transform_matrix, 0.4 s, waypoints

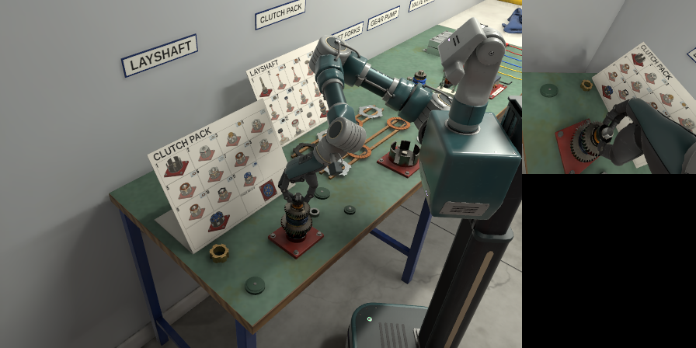R 434 57 156, -1 0 -100, 100 -7 -1, 28, tips 16 26 124, 24 69 125, 6 69 125, -10 42 57, -22 41 52. Base. Camera 438 936 930, 8 -78 -62, -100 -10 -1
matrix: 0.072 0.997 -0.006 0.434 0.997 -0.072 0.004 0.057 0.003 -0.006 -1.000 0.156; gripper: 0.028; thumb: 0.016 0.026 0.124; index: 0.024 0.069 0.125; middle: 0.006 0.069 0.125; ring: -0.010 0.042 0.057; little: -0.022 0.041 0.052
base: 0.000 0.000 0.000

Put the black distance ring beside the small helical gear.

matrix: 0.072 0.997 -0.005 0.434 0.997 -0.072 0.003 0.058 0.003 -0.006 -1.000 0.143; gripper: 0.014; thumb: 0.016 0.032 0.123; index: 0.023 0.066 0.124; middle: 0.006 0.067 0.124; ring: -0.011 0.042 0.058; little: -0.021 0.041 0.053
